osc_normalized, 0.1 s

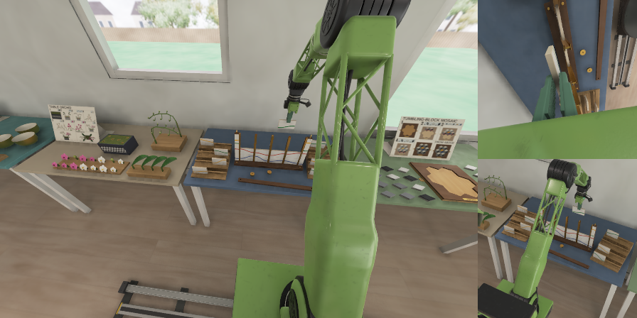R 892 5 1078, 0 0 -100, -100 0 0, 10. Base. Camera 22 204 1588, 71 8 -70, 11 -99 0

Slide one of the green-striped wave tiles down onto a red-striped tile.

[-0.045, -0.116, -0.001, 0.000, 0.000, 0.000, 0.87, 0.000, 0.000, 0.000]
